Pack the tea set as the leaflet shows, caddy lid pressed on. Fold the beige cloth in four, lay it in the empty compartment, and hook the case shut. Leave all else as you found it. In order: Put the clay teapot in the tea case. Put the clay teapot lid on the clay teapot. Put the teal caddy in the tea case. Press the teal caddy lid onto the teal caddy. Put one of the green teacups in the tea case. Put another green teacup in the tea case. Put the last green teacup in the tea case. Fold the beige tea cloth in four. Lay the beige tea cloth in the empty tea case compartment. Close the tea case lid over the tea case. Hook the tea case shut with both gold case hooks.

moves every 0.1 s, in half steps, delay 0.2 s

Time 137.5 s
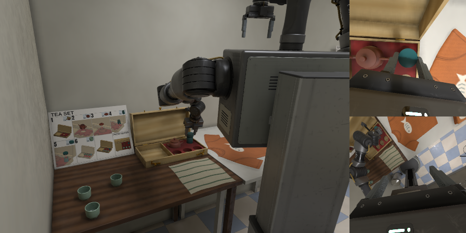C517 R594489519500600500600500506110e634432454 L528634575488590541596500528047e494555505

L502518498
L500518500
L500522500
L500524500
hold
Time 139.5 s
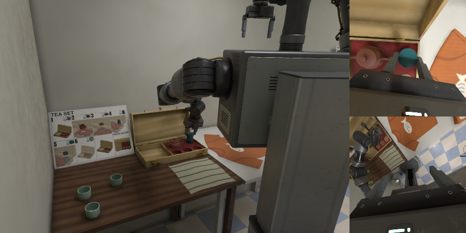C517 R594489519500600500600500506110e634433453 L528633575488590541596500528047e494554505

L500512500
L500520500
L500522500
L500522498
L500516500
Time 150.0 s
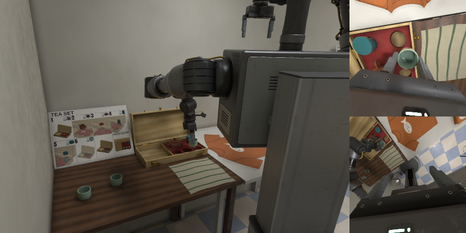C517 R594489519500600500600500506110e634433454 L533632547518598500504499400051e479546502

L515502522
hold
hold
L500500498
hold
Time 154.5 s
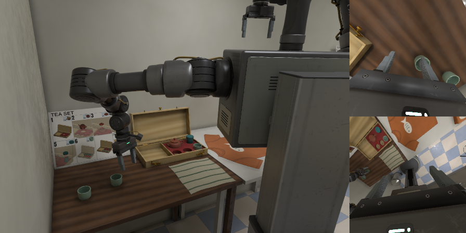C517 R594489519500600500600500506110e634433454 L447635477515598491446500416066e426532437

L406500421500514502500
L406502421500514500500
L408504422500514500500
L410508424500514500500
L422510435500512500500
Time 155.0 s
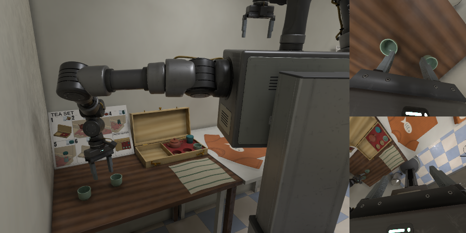C517 R594489519500600500600500506110e634433454 L423635458514598489436500423066e424527421

L443508454500508502500
L468506474500506502500
L486502490
L497500496
hold
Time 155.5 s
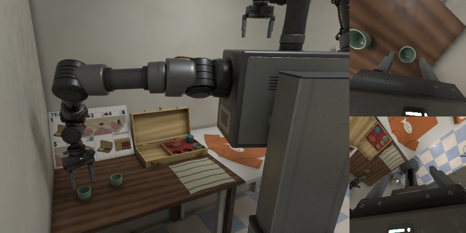C517 R594489519500600500600500506110e634433454 L408637446512598488430500428066e424526416

hold
L500510500
L502522500
L502536502
L502544502
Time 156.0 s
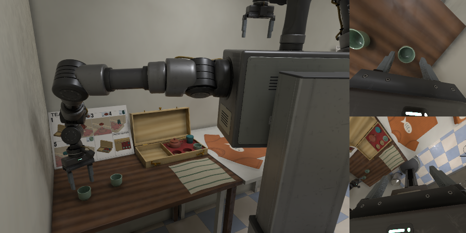C517 R594489519500600500600500506110e634433454 L408638446512599488430500428066e424526416

L500540502
L500528500500500500460
L500514500500500500460
L502506500500500500460
L502500500500500500460
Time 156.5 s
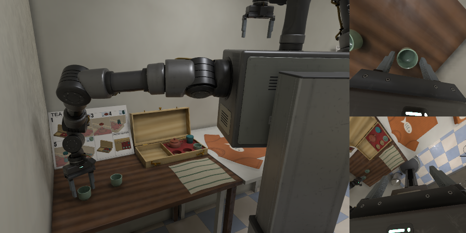C517 R594489519500600500600500506110e634433454 L408647446512598487430500428066e424530421

L500500500500500500460
L500500500500500500490
L500498500500500500490
L500490500500500500490
L500480500
L500464500
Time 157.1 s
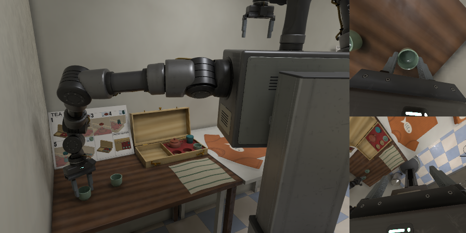C517 R594489519500600500600500506110e634433454 L409647446513598487430500428050e424531422

L502454500
L500456500
L500468500
L500484500500500500500
hold
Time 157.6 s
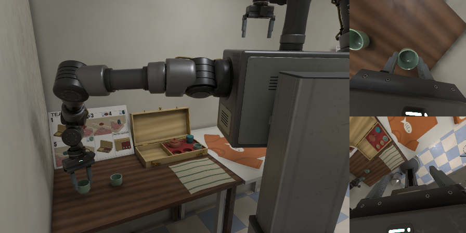C517 R594489519500600500600500506110e634433454 L408638446512598488430500428050e424527418

hold
hold
hold
L507488505
L516478514500498500500
L542478536500496500500
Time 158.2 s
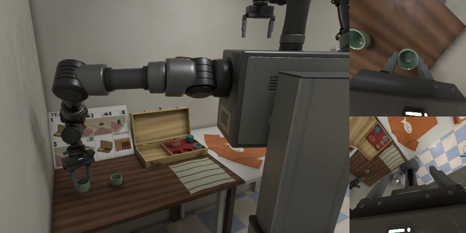C517 R594489519500600500600500506110e634433454 L408637446512598488430500428050e424526416

L567486557500494500500
L586492575500494500500
L590492580500492500500
L591494582500492498500
L590494578500492498500
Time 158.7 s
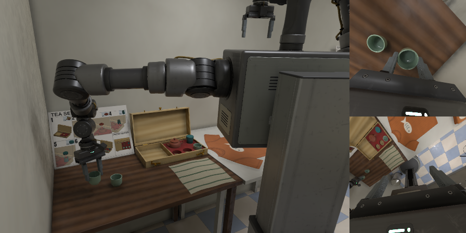C517 R594489519500600500600500506110e634433454 L420633456512599488433500426050e424526418

L588494578500492500500
L590492578500492500500
L588492580500492500500
L592494580500492498500
L590494580500492500500e523522586
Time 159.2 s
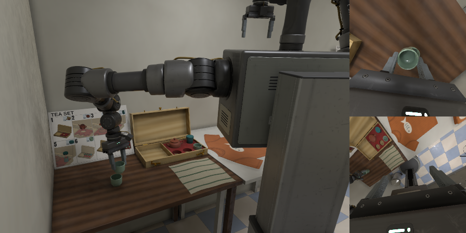C517 R594489519500600500600500506110e634433454 L442632475513599489438500421050e425531432

L590494578500492500500e527518587
L588492580500494500500
L588492578500494500500
L590492580500492500500
L592492580500492500500e550506596
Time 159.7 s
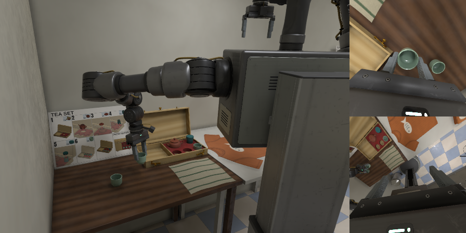C517 R594489519500600500600500506110e634432454 L464630495514598490443500418050e431537452

L590494580500492500500e554498593
L588494578502492500500e558490591
L590492580502492500500e566488592
L588490578500492500500e571488587
L588492578500492500500e577486584
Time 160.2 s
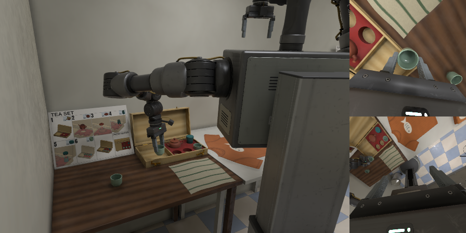C517 R594489519500600500600500506110e634433453 L486629514515598491449500414050e443539475

L588494578500492500500e582492577
L590492580502492500500e588498574
L590494580502492500500e593500569
L586502575502494502500e596506561
L574514566502494502500e592512551
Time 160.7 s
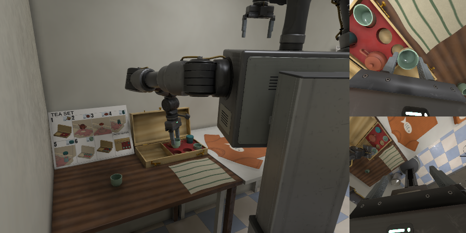C517 R594489519500600500600500506110e634432454 L508627533516598492455500411050e462536494

L551526545
L523534521
L505524505
hold
L498500498
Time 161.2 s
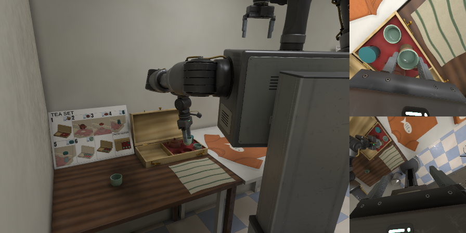C517 R595489519500600500600500506110e634432454 L523631547515599493459500409050e481539505

hold
hold
L500510500
L500522500
L500536500
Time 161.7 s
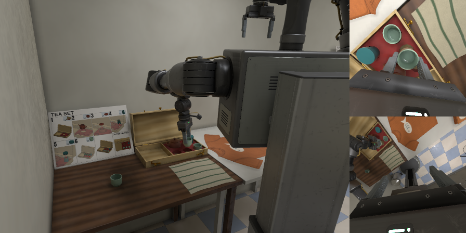C517 R594489519500600500600500506110e634432454 L523633547516599493459500409050e481540505

L498540502
L500542502
L500536502500498500500
L500530500
L500522498500500500500
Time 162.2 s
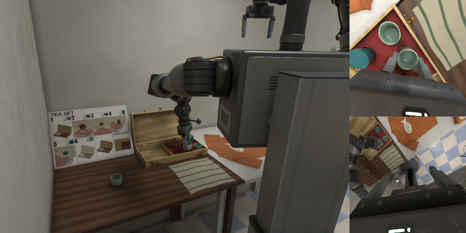C517 R594489519500600500600500506110e634432454 L523641547516599493459500409050e484545505

L502514500
L500504500500500500510
hold
hold
hold
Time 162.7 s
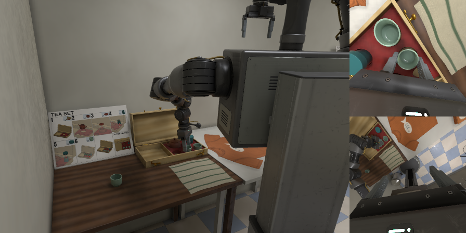C517 R594489519500600500600500506110e634432454 L523646547516598493459500409050e486548505

L500498500
L500484498
L495470495
L475456479
L452454459500498502500
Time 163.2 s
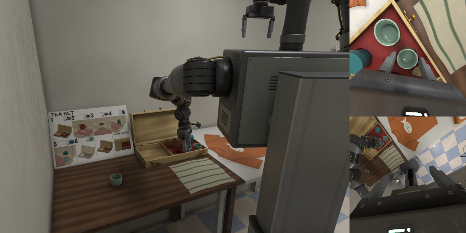C517 R594489519500600500600500506110e634432454 L523644547516599493459500409060e486548504

L430468435501496504500
L418484425501494504500
L409496418501494504500
L410498420501494504500e410486434
L414498422501496506500
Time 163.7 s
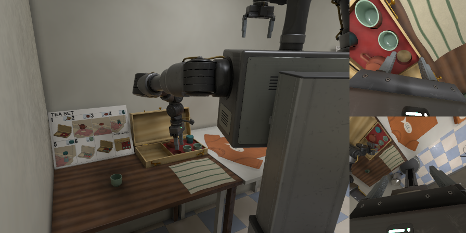C517 R594489519500600500600500506110e634432454 L508636534513599494462500408060e467542497

L414498420501496506506
L412496420501496504500
L412498420501494504500
L412498420501494504500
L409498418501494504500
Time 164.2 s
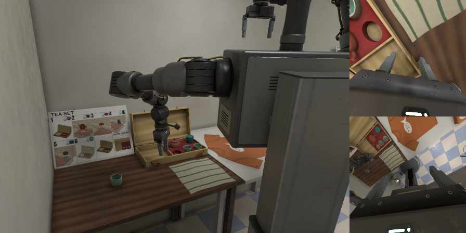C517 R594489519500600500600500506110e634433454 L487636515509599496466500406066e447539479

L412496420501496504500
L412496422501496506500
L414498422501494506500
L412500420501494506500
L412502420501494504500
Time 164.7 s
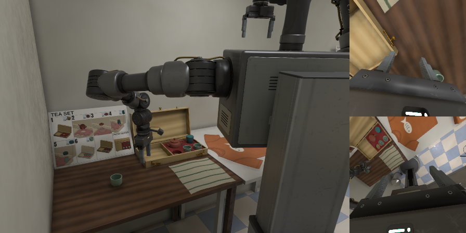C517 R594489519500600500600500506110e634433454 L465635496505600498470500405066e432536456

L412504420501496504500
L414508422501496504500
L421508431503496504500
L439508444501496504500
L458506464501496504500
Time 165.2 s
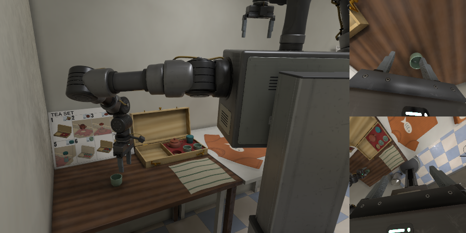C517 R594489519500600500600500506110e634433454 L443636476502600499474499404066e425531433

L481504482
L493500495
hold
hold
L500500500
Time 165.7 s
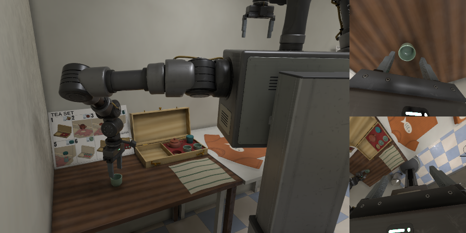C517 R594489519500600500600500506110e634433454 L436637470500600499476499403066e424529424

L500506500
L500516500
L500528500
L500540502502502500500
L500542502
L500534500
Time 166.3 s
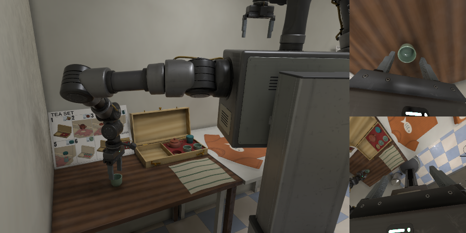C517 R594489519500600500600500506110e634433454 L436641470500600499476499403066e424530426

L500520500500500500460
L500510500500500500460
L502504500500500500460
L502500500500500500460
L502500500500500500490
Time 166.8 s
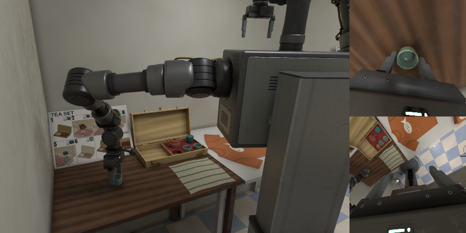C517 R594489519500600500600500506110e634433454 L436647470500600500475500403052e425533429

L500500500500500500490
L500494500500500500490
L500486500
L500472500
L500458500
L500454500
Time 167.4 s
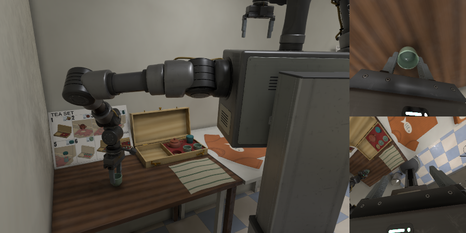C517 R594489519500600500600500506110e634433454 L436646470500600500475500403050e425532428

L502462500
L500478500
hold
L500498500
hold
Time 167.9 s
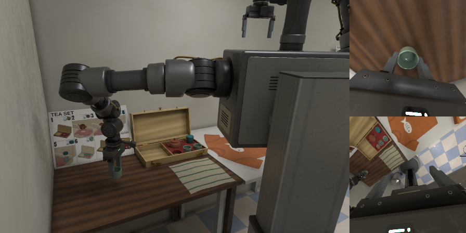C517 R594489519500600500600500506110e634433454 L436637470500600500475500403050e424529424

hold
L507486505
R502502498500502500500 L516476516
R499514496500508500500 L540478541
R497530494500518500500 L564488564e506510568
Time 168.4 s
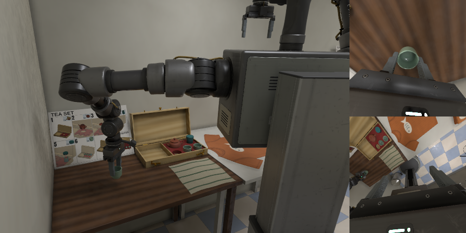C517 R594489519500600500600500506110e634433454 L436636471500600500475500403050e424529424

R495548491500528500500 L582494579
R494560489500536500500 L585492587
R494568485500540500500 L589494584
R491568481500540500500 L587492586
R491566481500540502500e533514550 L587494584
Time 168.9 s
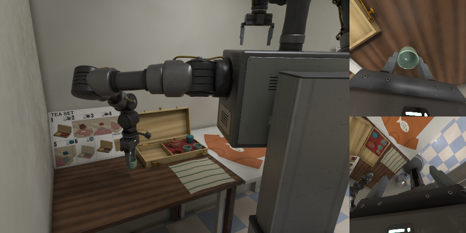C517 R593499517500600500599500485110e636433455 L453633487500600500475500403050e426531440

R491568481500540502500e538522565 L587494584
R492568485500540500500e537530575 L589494586
R494568485500540500500e526532565 L587492586500500502500
R491566483500540500500 L587494586
R491566481500540500500 L585496583
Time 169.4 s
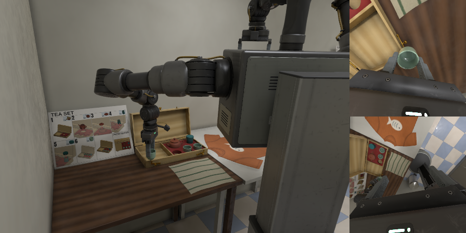C517 R591515513500600500588500453110e644437468 L474632508501600500475500403050e437535465

R491566481500540500500 L587496584
R491568481500540500500 L585500585
R491568483500540502500 L585504583
R492564485500538502500 L578506578
R494556487498534500500 L561506560e568502549
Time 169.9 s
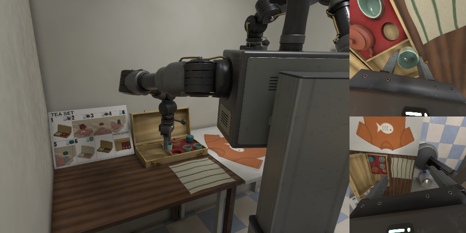C517 R588532508501600500567500426110e647444480 L495631528500600500475500403050e455538488

R494542489498526500500 L540504541e547498532
R495524491500514500500 L519502518
L507500505
hold
R502498498500500500500
